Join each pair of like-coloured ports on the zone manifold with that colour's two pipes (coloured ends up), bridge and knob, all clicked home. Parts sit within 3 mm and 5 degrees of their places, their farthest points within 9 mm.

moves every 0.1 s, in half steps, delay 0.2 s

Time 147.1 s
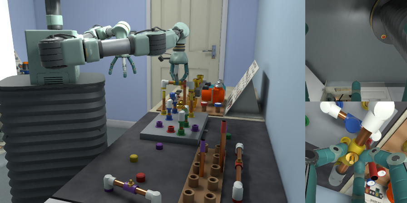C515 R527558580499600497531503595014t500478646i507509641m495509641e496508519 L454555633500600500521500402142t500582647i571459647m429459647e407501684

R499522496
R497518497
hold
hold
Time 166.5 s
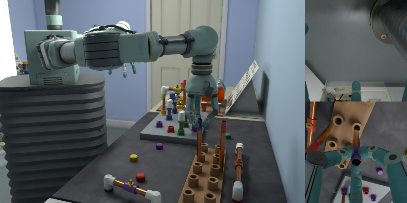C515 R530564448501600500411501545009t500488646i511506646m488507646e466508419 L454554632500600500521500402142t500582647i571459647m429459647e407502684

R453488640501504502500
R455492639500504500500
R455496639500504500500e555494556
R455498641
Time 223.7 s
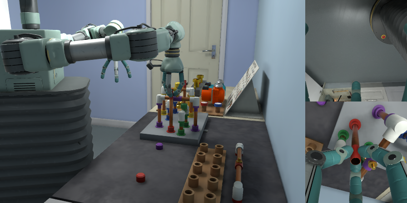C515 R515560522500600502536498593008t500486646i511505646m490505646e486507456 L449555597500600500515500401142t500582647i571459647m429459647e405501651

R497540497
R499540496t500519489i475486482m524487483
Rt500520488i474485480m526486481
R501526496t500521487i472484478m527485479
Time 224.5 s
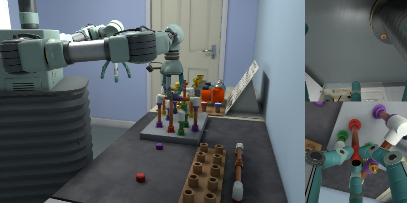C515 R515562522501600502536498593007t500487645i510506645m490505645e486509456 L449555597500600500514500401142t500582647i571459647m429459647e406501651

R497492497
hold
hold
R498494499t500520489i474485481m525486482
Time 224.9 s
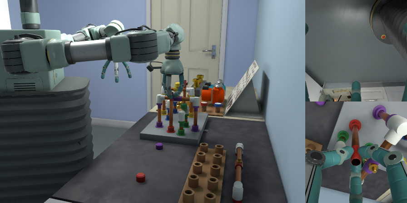C515 R515561522500600502536498593008t500487645i510506645m490505645e486508456 L449555597500600500515500401142t500582647i571459647m429459647e405501651

R498496499t500507497i490494495m509495495
Rt500499500i501500500m499500500
R498494499t500498500i501501500m499501500
R497484497t500497499i502502499m498501499
R497466497t500497499i503502499m498502499
R497442497m498501499
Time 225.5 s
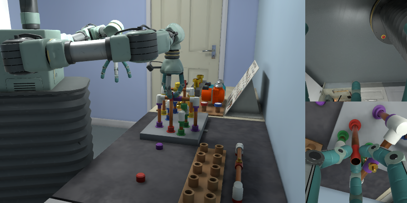C515 R515561522500600502536498593013t500484646i512507646m488506646e486508456 L449555597500600500515500401142t500582647i571459647m429459647e405501651

R498424499t500499500
R498428499t500499501i503501501m497502501
R498442499t500498501i503502501m496502501
R497466497t500498501
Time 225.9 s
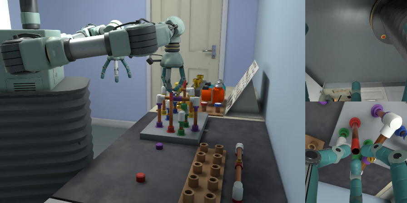C515 R515553522500600502536498593018t500482645i515509645m486508645e486503457 L449555597500600500515500401142t500582647i571459647m429459647e405501651

Rt500498501m497502501
R499492496i501501501
hold
hold
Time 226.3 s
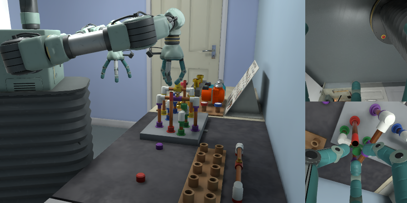C515 R515547522500600502536498593024t500480646i517510646m482510646e485498457 L449555597500600500515500401142t500582647i571459647m429459647e405501651

hold
B501501504
B503504515
B505507532
B508511549
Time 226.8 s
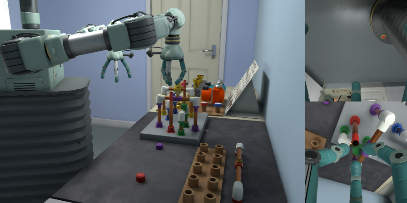C515 R515547522500600502536498593025t500479646i518511647m482510646e485498458 L449555597500600500515500401142t500582647i571459647m429459647e405501652

B510515562
B512518571
B512519575
B512518575
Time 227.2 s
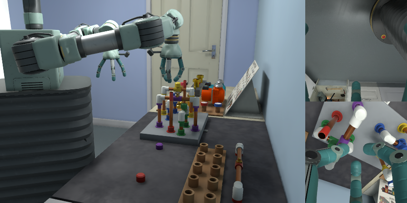C515 R515547542500600502525498597025t500479646i518511647m482510646e493498475 L440554608500600500526500404142t500582647i571459647m429459647e390501658

B511517569
B510514559
B508511545
B505506529
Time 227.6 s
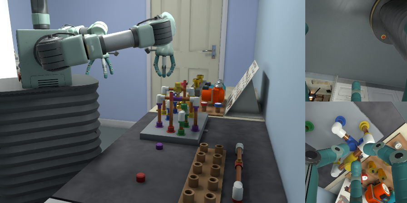C515 R508547578499600501505499600025t500479646i518511647m482510646e500498507 L422555628500600500545500411142t500582647i571459647m429459647e363501666

hold
hold
hold
hold
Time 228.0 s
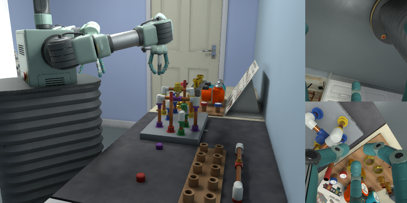C515 R503547593499600501496499600025t500479646i518511647m482510646e502498521 L413555635500600500553500415142t500582647i571459647m429459647e351501667

hold
R498492488
R498484467t500495500i504502499m496502500 L499498498
R499478427500502500500t500490500i508504499m492505500
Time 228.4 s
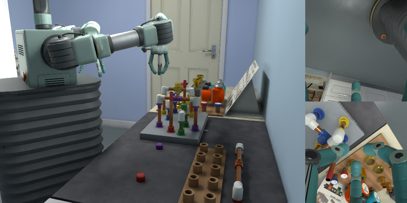C515 R504547592499600502496498600025t500479646i518511647m482510646e502498521 L413555634500600500553500415142t500582647i571459647m429459647e351501667

R498476392i508504500
R497480365500504500500t500495500
R496482351
R495486347
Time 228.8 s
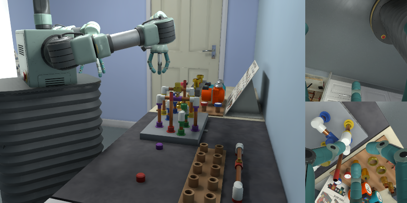C515 R504545584499600502496498600040t500471646i524514646m476514646e505497513 L413555634500600500553500415142t500582647i571459647m429459647e352501667

R495488345498502501500
R495492345
R495494345498504501500
R494496343
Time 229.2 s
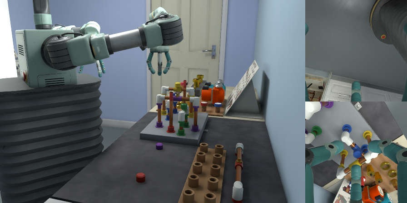C515 R503543564500600502498498600044t500470647i526515647m474515646e509497491 L413555634500600500553500415142t500582647i571459647m429459647e351501667

R494500343498504501500
R495516347
R495534353
R496560363498502501500
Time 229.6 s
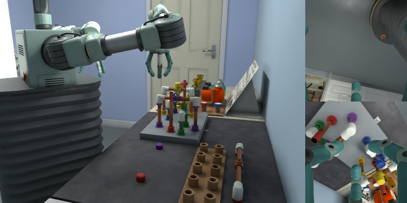C515 R503542538500600502499498600044t500470647i526515647m474515646e508498468 L413555634500600500553500415142t500582647i571459647m429459647e351501667

R495580374
R495600389498502499500
R495614401
R496624418498502499500
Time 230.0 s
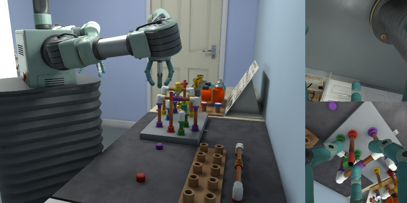C515 R502550516500600501501499600044t500470647i526515647m474515646e501504446 L413555634500600500553500415142t500582647i571459647m429459647e351501667

R495632430498502501500
R496638447
R497640457
R498630471
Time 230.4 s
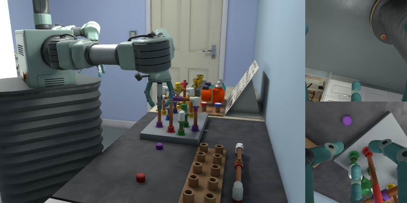C515 R502568502500600500502500600044t500470646i526515647m474515646e494514432 L413555634500600500553500415142t500582647i571459647m429459647e352501667

R498614480
R497586490
R498558494e503512503
R498532499e503506503
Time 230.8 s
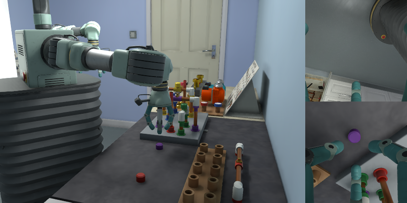C515 R502590496500600500502500600044t500470647i526515647m474515646e490521427 L413555634500600500553500415142t500582647i571459647m429459647e352501667

Re503502503
hold
hold
hold
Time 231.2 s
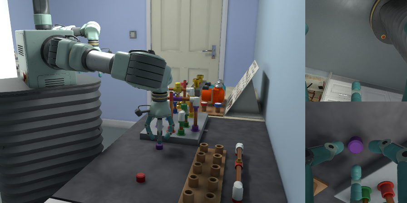C515 R502597495500600500502500600044t500470647i526515647m474515646e490523428 L413555634500600500553500415142t500582647i571459647m429459647e352501667

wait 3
R498496501
hold
hold
R498498501
hold
hold
R498512499
R498524499500502500500t500504500i496498500m503498500
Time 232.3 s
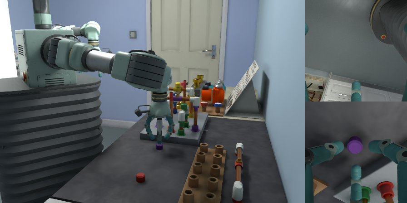C515 R502597496500600500502500600044t500470647i526515647m474515646e490523428 L413555634500600500553500415142t500582647i571459647m429459647e352501667

R498536499t500505500
R498538499t500505500i496498500m503498500
R498530499t500505500i496498500m504498500
R498520499t500505500i496498500
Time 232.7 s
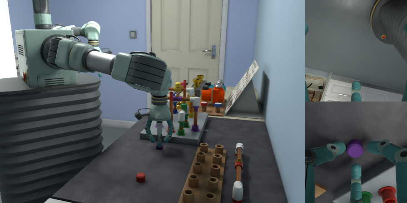C515 R502601496500600500502500600039t500473646i524514647m476514646e491524428 L413555634500600500553500415142t500582647i571459647m429459647e352501667

Rt500505500i496498500m504498500
Rt500505500i496497500m504498500
R498500501t500505500i496497500
Rt500505500i496497500m504498500
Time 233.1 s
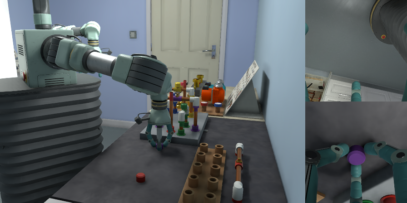C515 R502605495500600500503500600028t500480646i519511647m480512646e491526429 L413555634500600500553500415142t500582647i571459647m429459647e352501667

Rt500504498i494497497m505497498
Rt500510494i486493492m513492493
Rt500516490i478488486m521487487
Rt500517491m522487487
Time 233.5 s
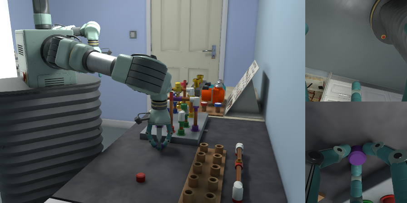C515 R502605496500600500503500600024t500482647i517510647m481511647e491526429 L413555634500600500553500415142t500582647i571459647m429459647e352501667

hold
hold
R498482499i479488487
R498462501
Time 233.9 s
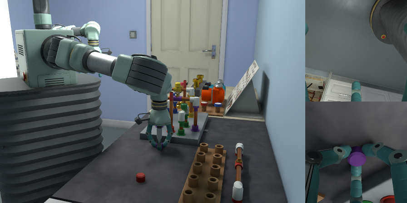C515 R502605496500600500503500600021t500483645i516509646m483510646e491526429 L413555634500600500553500415142t500582647i571459647m429459647e352501667

R501424502502498499500
R502392506
R505364511500494500500
R508352519500492500500e514448510
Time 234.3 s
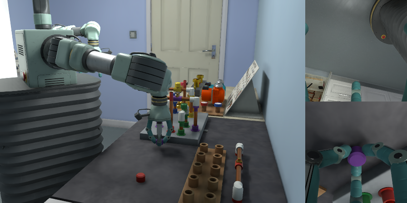C515 R502599496500600500502500600021t500483645i516509646m483510646e491525428 L413555634500600500553500415142t500582647i571459647m429459647e352501667

R512348526500488500500
R517348535500486500500
R522352545498482501500
R530358556498476501500
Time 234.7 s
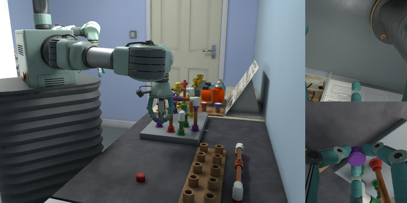C515 R503577499500600501498499600021t500483645i516509646m483510646e491518429 L413555634500600500553500415142t500582647i571459647m429459647e352501667

R539372572498468501500
R548392588500462500500
R557428604500456500500
R562464613500452500500
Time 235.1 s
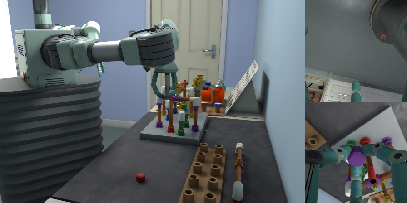C515 R508558506500600500488500599021t500483645i516509646m483510646e497509437 L413555634500600500553500415142t500582647i571459647m429459647e352501667

R558500608499454498500
R551522593499460498500
R536532564499472498500
R522530537
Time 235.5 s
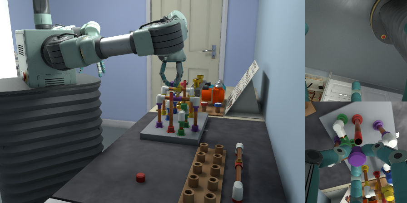C515 R517549523499600500464500593021t500483645i516509646m483510646e505502455 L413555634500600500553500415142t500582647i571459647m429459647e352501667

R509520516502492499500
hold
hold
hold
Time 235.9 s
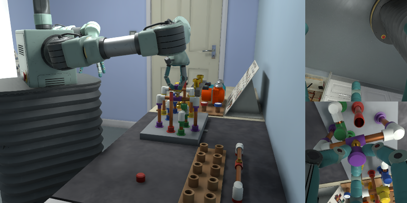C515 R522554531500600499452501588021t500483645i516509646m483510646e508504463 L413555634500600500553500415142t500582647i571459647m429459647e351501667

hold
R497506497
R498514494e499502498
R498520494
R499518496
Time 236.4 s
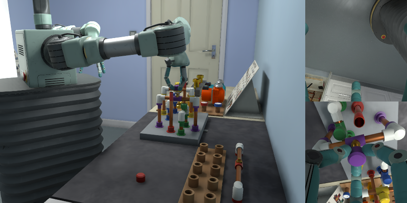C515 R522555531500600500452500588021t500483645i516509646m483510646e508504463 L413555634500600500553500415142t500582647i571459647m429459647e351501667

R499516498
R498512499
R498508499
hold
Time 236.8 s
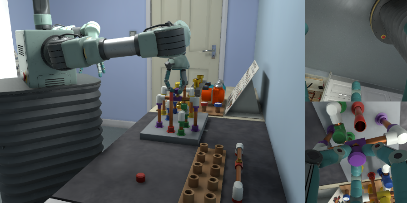C515 R522558531500600500452500588021t500483645i516509646m483510646e508505462 L413555634500600500553500415142t500582647i571459647m429459647e351501667

hold
hold
hold
hold
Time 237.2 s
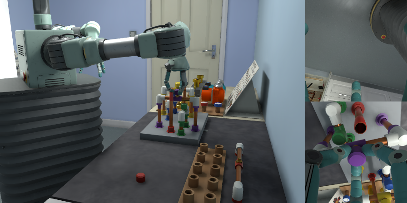C515 R522559531500600500452500588021t500483645i516509646m483510646e508506462 L413555634500600500553500415142t500582647i571459647m429459647e352501667

R498508499t500524486i469484477m530482477
R499516498t500531479i462480467m537478467
R499526498i462479466m538478466
R499528498t500531479
R498532499i462479467
